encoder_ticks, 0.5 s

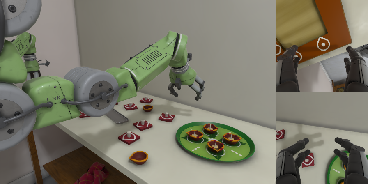R joints 12 -9 85 35 34 -85 101, 677 -283 118, 64 2 -77, 3 -100 0, 70, tips 18 -43 147, 18 43 147, -18 43 147, -18 -43 147. L joints 38 9 70 32 128 139 143, 482 509 67, 4 1 -100, -58 -81 -3, 126, tips 18 74 147, 18 -74 147, -18 -74 147, -18 74 147. Torso joints 603. Base. Camera -45 -538 360, 78 54 -31, 56 -83 -1
2182,1944,3016,2445,2432,1079,3202,70,18,-43,147,18,43,147,-18,43,147,-18,-43,147,2486,2152,2843,2407,3508,3627,3679,126,18,74,147,18,-74,147,-18,-74,147,-18,74,147,603,0,0,2048

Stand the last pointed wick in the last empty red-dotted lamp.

2127,2129,2898,2353,2405,1136,3192,70,18,-43,147,18,43,147,-18,43,147,-18,-43,147,2487,2150,2845,2408,3508,3628,3678,126,18,74,147,18,-74,147,-18,-74,147,-18,74,147,603,0,0,2048
